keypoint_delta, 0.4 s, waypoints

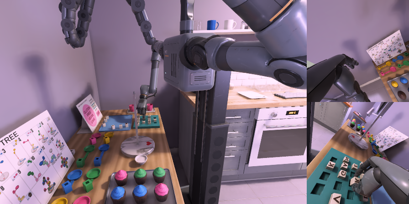R -93 495 1150, -1 100 0, -29 -1 -96, 6, tips 17 30 123, 25 60 125, 6 45 63, -14 43 57. L -63 -22 282, 0 100 0, 97 0 23, 96, tips 17 13 122, 29 -106 123, 6 -107 125, -18 -107 121. Base. Camera 549, -1 31 95, 100 3 0

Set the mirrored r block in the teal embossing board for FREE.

R500504500498500493502500506t503512497i499488496m500500500r500500500 L500500500 B500500500
